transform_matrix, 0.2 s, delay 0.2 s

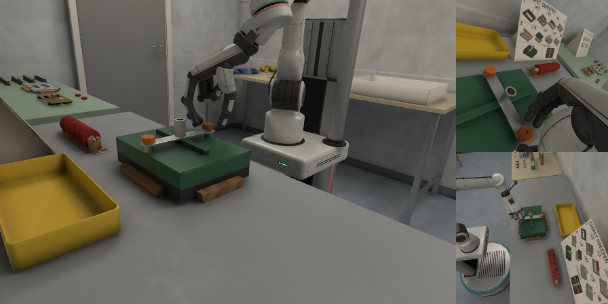R 517 95 941, 1 1 -100, 51 -86 0, 42, tips 22 35 177, 34 99 178, 9 99 178, -14 57 94, -30 55 84. Camera 1016 686 1145, -65 -67 -35, -73 68 4
matrix: 0.860 0.510 0.014 0.517 0.510 -0.860 0.011 0.095 0.017 -0.002 -1.000 0.941; gripper: 0.042; thumb: 0.022 0.035 0.177; index: 0.034 0.099 0.178; middle: 0.009 0.099 0.178; ring: -0.014 0.057 0.094; little: -0.030 0.055 0.084

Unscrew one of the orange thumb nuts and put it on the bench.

matrix: 0.937 -0.348 0.000 0.519 -0.348 -0.937 -0.002 0.097 0.001 0.001 -1.000 0.939; thumb: 0.021 0.034 0.177
